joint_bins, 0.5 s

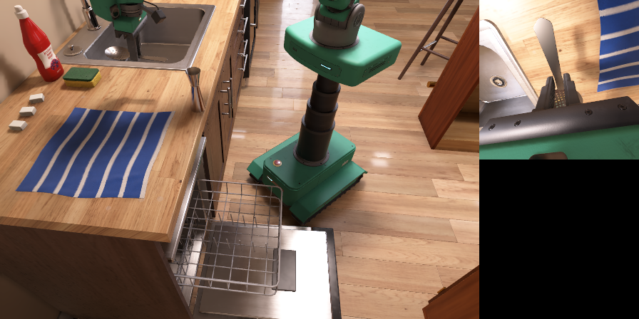R joints -9 21 12 3 -16 32 30, 745 -151 1030, 10 -11 -99, 71 70 0, 17. Torso joints 296. Camera 1003 668 1477, -40 -53 -75, -79 62 -1

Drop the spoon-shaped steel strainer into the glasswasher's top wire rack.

109 105 127 155 103 116 175 1 127
